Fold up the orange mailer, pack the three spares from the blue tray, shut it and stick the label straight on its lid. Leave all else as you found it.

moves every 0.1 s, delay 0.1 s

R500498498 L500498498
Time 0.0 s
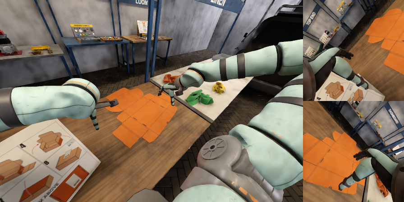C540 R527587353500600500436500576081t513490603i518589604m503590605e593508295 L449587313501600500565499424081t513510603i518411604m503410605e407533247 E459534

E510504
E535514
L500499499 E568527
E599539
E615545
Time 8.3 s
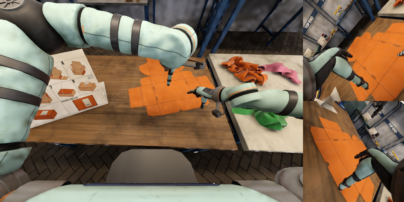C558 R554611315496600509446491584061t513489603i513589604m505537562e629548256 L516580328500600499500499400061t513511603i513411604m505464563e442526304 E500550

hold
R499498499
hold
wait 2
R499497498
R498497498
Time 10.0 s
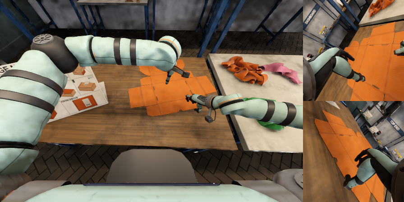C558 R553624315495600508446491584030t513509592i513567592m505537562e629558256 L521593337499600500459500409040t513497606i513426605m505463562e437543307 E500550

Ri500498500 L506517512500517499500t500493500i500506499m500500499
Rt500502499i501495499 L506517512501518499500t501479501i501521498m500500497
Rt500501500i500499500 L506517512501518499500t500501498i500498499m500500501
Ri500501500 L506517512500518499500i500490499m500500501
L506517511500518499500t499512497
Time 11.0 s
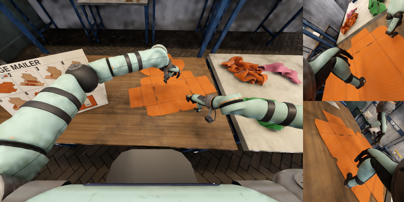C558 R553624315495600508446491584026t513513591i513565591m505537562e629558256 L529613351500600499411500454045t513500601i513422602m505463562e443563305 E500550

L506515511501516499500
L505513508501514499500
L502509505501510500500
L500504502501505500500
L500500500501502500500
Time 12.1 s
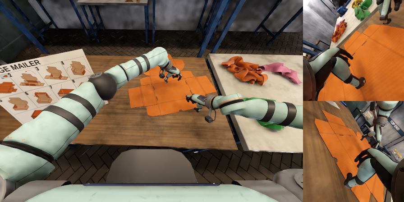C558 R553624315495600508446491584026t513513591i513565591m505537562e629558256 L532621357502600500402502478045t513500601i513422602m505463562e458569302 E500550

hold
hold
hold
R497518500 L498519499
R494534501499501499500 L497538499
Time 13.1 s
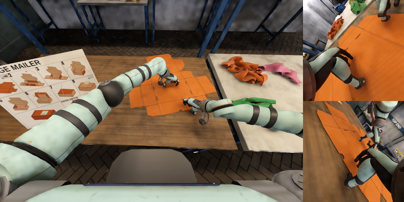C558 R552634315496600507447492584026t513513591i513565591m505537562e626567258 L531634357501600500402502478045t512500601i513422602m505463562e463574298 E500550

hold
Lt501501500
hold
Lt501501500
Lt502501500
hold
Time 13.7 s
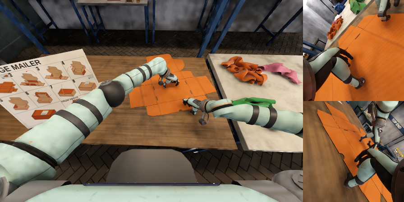C558 R552634316496600507447492584026t513513591i513565591m505537562e627567258 L532634357501600501402501478045t512500601i513422602m505463562e464574299 E500550

R499498501
Lt502501501
hold
hold
R498505502 L498505498
R497510505 L498506498
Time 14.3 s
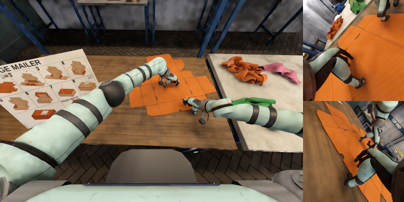C558 R552634316496600507447492584026t513513591i513565591m505537562e626567259 L532634357500600501402501478045t512500601i513422602m505463562e464574299 E500550

R497507506 Lt502501500
R498501506501500501500
R499499505504500502500t501501500 Lt503501500
R500498504507500504500 Lt504501500
R500498502508500505500
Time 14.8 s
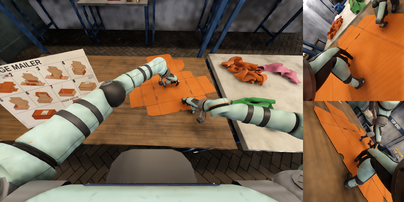C558 R551637319495599509447489584026t513513590i513565591m505537562e625570260 L532634357500600501402501478045t511500601i512421602m505463562e465574299 E500550

R500498500509500506500 Lt504501500
R499497500511500507500
R499497501512500508500
R499496501513500508500 Lt505500500i501500500
R499496501513500508500 L498506499t504500500
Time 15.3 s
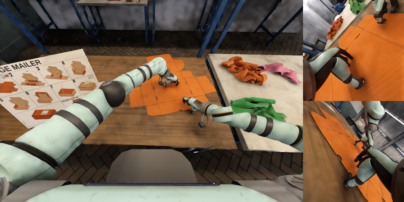C558 R551635320483595526449469580026t514512591i513565591m505537562e627576250 L532634358501600501402501478045t511500600i512422602m505463562e465574299 E500550

R499495501512500508500t499502500 Lt504499501
R500493501512500508500 Li501500501
R500491502512500507500 Lt503498501
R499489503511501506500t499504498
R499486504510501505500t498505498
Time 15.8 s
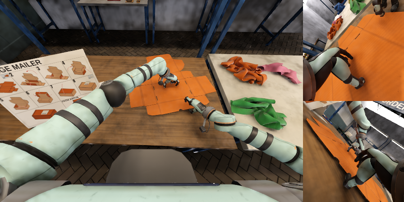C558 R551632320470584545455446571028t515510592i513565591m505537562e625588235 L532634358500600501402501478044t512499601i513421602m505463562e465574299 E500550

R499485505507500504500 Lt503499500
R499484506504500503500t499500500 Lt502499500
R498483508t500499501 Lt501499500i500502500
R497484511499500499500e508484520
R495485513497500498500 Lt500499500
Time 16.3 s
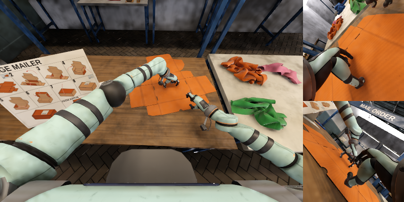C558 R551624323466577554459436565024t513514590i513565591m505537562e623591231 L532634358501600501402501478044t512499601i513420602m505463562e466574299 E500550

R495486516495500497500 Lt500498500
R495488518494500496500 Lt499498500
R495491519494500496500t500499500 Lt499497500
R495494519493500495500
R495497520491500494500
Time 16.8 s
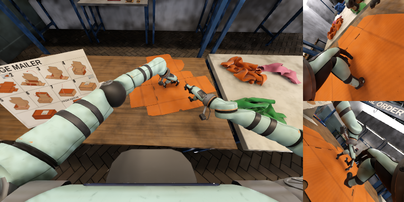C558 R549618331470582548456443570025t513514591i513565591m505537562e626579248 L532634358501600501402501478045t511499601i513421602m505463562e466574299 E500550

R496500521490500494500 Lt498497500i500502500
R501503523490499494500 Lt498496500
R506505525490499494500 Li500503501
R509509527490500494500
R510511525490501494500t500502500i500497500
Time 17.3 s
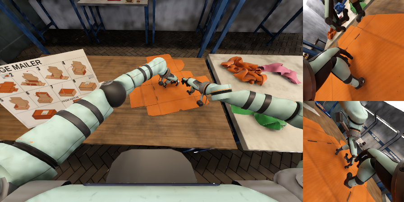C558 R549620343480593531450463578025t513513591i513565591m505537562e623566267 L532634358500600501402500478044t511499601i513421602m505463562e466574299 E500550

R513504508488505497500t501505500i501495500
R515497490487510500500
R518496478489513503500i501496500 Lt498495500
R519499474492513505500
R517503471496512507500t500501500
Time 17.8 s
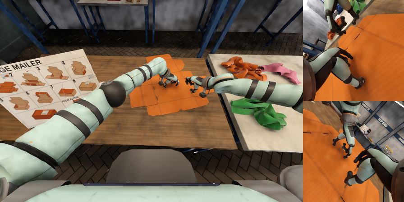C558 R557622344485598514460481590019t514518591i514561591m505537562e623557270 L532634358501600501402501478044t511499601i513421602m505463562e466574299 E500550

R515505471500511508500t500502500 Li500504500
R510504479501508506500t500502499i500496499e510502477 Lt499496500
R505502489501504504500t500501499i499500500
R501501496
Ri500502501
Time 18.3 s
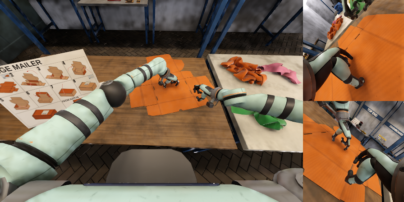C558 R563624332476596515478479595014t514520590i514557591m505537562e629557258 L532634358500600501402500478044t511499601i512422602m505463562e466574299 E500550

Rt500500501
Li501503501
Lt498496500
hold
R500500501
R501501501
Lt498497500
hold
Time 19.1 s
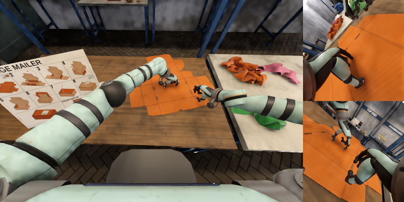C558 R564624331475596515478479595015t514520591i514559592m505537562e629557257 L532634358500600501403501478044t511499601i513422602m505463562e466574299 E500550

hold
R498481499499500499500t500494500i499505500
R495467496499498498500t500493500i499506500 Lt498497500i501502500
R490480490499493495500 Lt498497500
R486500485498489492500 Li500502500
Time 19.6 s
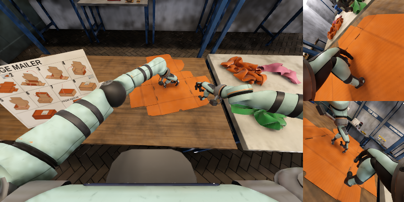C558 R562616330477596514475480595023t514515591i513564592m505537562e630552257 L532634358500600501403501478044t511499601i513422602m505463562e466574299 E500550

R484510482498488491500 Lt498498500
R483515482498488491500 Li500501500
R483518482498487491500 Lt498499500
R484522483499488492500
R489531488500492494500
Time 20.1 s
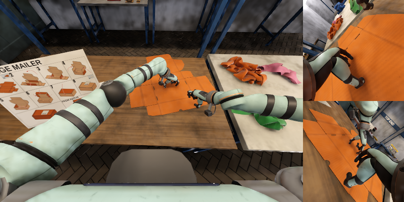C558 R554624320492599508452489587025t514513591i513565592m505537562e628554261 L532634358500600501402500478044t511499601i513423602m505463562e466574299 E500550

R494537494500496497500
R496528500500498499500
R498515504 Li500499500
R498505506 Lt498499500
R498501506
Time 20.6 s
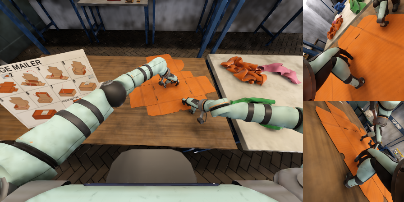C558 R552637319495600507446491584025t514513590i513565592m505537562e625565263 L532634358500600501402500478044t511499601i513423602m505463562e466574299 E500550

R498501505503500502500t499500500
R499500503506500504500i500501500 Lt499500500
R500499502509500506500e504508487
R500499502510500507500 Li500499500
R500499502511500507500
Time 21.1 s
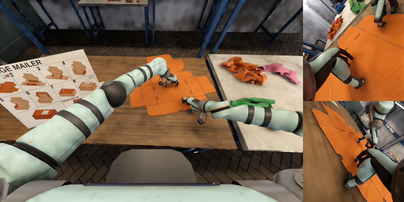C558 R551637321489598517447480582026t514513590i513566592m505537562e626567261 L532634358500600501402500478044t510499601i512422602m505463562e466574299 E500550

R500498502512500508500
R500498502512500508500t498501500 Li501498501
R499497502512500508500
R499496502513500508500t498502500
R500494502513500508500t498503499 Li501498500
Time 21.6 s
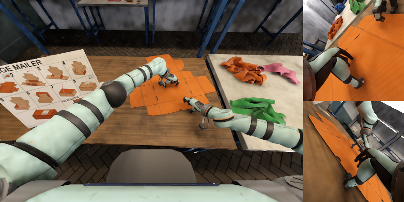C558 R551634321476590536451457576028t514511591i513566592m505537562e628576249 L532634358501600501402501478044t510499601i512422602m505463562e466574299 E500550

R500492503512500508500t498504499
R500490503511501507500 Lt501500500i501499500
R500487503510501505500
R499485504507500504500t501500500
R498484506504500503500
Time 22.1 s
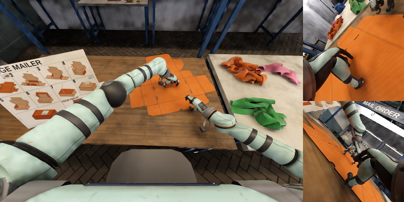C558 R551629322467579552457438566024t512514590i513566592m505537562e625589234 L532634358501600501402501478045t510499601i513420602m505463562e466574299 E500550

R497484507t501499500 Li500501500
R496484510499500499500
R496485513497500498500 Lt501499501
R496487516495500497500 Li500502500
R495489518494500496500
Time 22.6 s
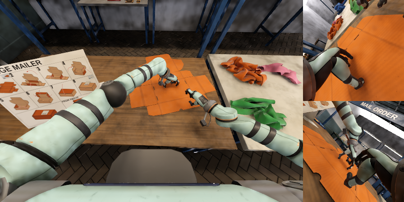C558 R550621327467579551457439567025t513513591i513566592m505537562e626584240 L532634358501600501402501478045t510499601i513420602m505463562e466574299 E500550

R495492518493500496500
R495494518493500495500 Lt501499500
R495497520492500494500 Lt500499500
R496500521490500494500 Li500502500
R501502523490500494500
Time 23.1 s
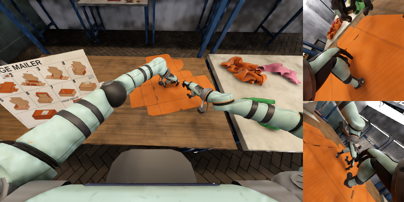C558 R547619336474587542453451573025t513513591i513566592m505537562e626571258 L532634358500600501402500478045t510499601i513420602m505463562e466574299 E500550

R506503525490500493500
R509507526490500493500 Li500503501
R510510524490500494500t500502500i500497500e485473530
R512505509488505497500t501504500i501495500 Lt500498500
R515497491487510500500
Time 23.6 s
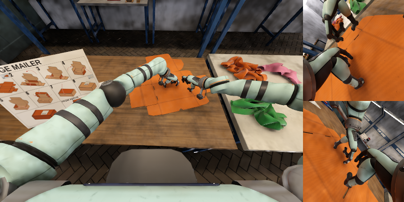C558 R552623349485596523449473582024t513514591i513564592m505537562e620556275 L532634357500600501402501478045t509499601i513421602m505463562e465574298 E500550

R517495478489512503500i501496500 Lt500498500
R519499472491513506500t500502500i500497500
R519504467496514509500 Li500504501
R517506466501513509500t500502500
R511504478502508506500t500502499i500496499
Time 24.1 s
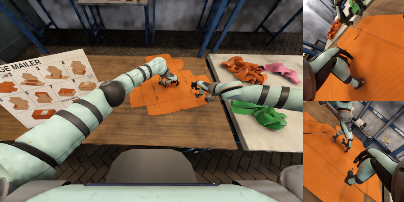C558 R561623337479597512470482594017t514518591i514559592m505537562e626551265 L532634357501600501402501478045t510499601i513421602m505463562e465574299 E500550

Rt500501500i499500500 Lt500497500i500504500
R499501500i500501500
hold
R499496500t500497500i500503500 Lt500497501
R498481498499499499500t499493500i499507500 Lt501497500
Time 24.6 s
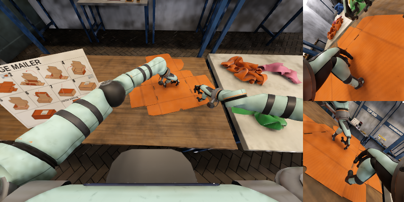C558 R564624331475596515478479595015t514520591i514559591m505537562e629553259 L532634357501600501402501478044t510499601i513421602m505463562e465574299 E500550

R496469496499497498500t500494500i499506500
R491480490499493495500 Lt501497500
R486500485498490492500 Lt500497501
R484511483498488491500
R484515483498487491500
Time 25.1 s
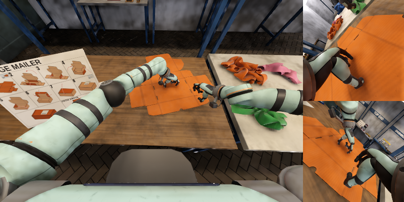C558 R560617326483598511466484592025t514514591i513565591m505537562e629546259 L532634357500600501402501478043t510498601i513422602m505463562e465574299 E500550

R484518483499487491500e494507513
R485522484499488492500 Lt500498500
R489530488499491494500 Li500501501
R493537494500495496500 Lt499499500
R497529500
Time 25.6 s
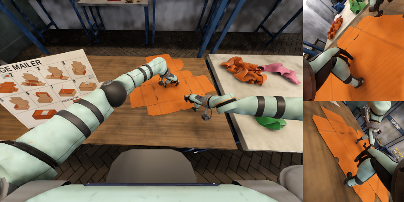C558 R553631318495600507446491583025t514513591i513565591m505537562e626553265 L532634358500600501402500478042t509498602i512423602m505463562e466574299 E500550

R498515504
R498505506 Li500499500
R498501506500500501500 Lt499499500
R499500505503500503500
R500500504506500504500t499500500 Lt500500499i501499500
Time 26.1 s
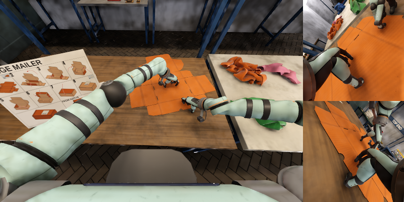C558 R552637320495600507445491583025t514513590i513565591m505537562e624560268 L532634358501600501402501478043t509498601i512423602m505463562e466574299 E500550

R500499502509500505500 Li501498500
R500499502510500506500 Lt500501500
R500498502511500508500 Li501498500
R500498502512500508500 Lt501501501
R500498502512500508500 Li501498500
